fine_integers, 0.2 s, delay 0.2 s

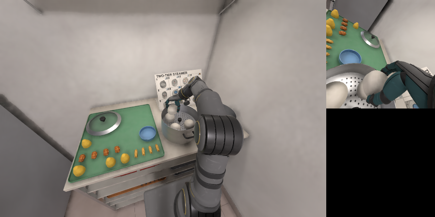R 492 -59 183, 0 0 -100, 72 69 0, 54, tips 13 5 104, 18 72 105, 4 72 105. Base. Camera 21 135 618, 73 -21 -65, -27 -96 0
49158,-5927,18334,-12350,-28822,-20,5434,1259,520,10447,1782,7238,10519,360,7190,10472,0,0,0

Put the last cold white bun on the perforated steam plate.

51818,-14805,15528,-12726,-28754,79,3863,1359,1120,10447,1682,6738,10519,360,6990,10473,-2,6,-2
